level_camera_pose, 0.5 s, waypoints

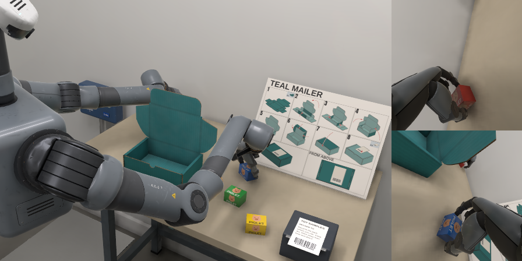R 215 765 1175, 28 95 13, -34 -3 94, 43, tips 17 6 123, 27 87 125, 6 44 75, -13 40 66. L -67 766 1577, -18 88 44, -89 5 -46, 33, tips 17 -12 123, 27 -80 125, 6 -43 75, -13 -40 67. Base. Camera 801, 2 48 88, 100 -5 0
R554691544528595513466497594043t500500500i500500500m500500500r500500500 L483691644482588544411505454033t500500500i500500500m500500500r500500500 B500500500

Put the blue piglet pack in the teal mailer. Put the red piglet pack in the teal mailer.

R554691544529595513466497594033t500505500i499492500m500501501 L483691644482588544411505454024t500494500i499507500m500499499
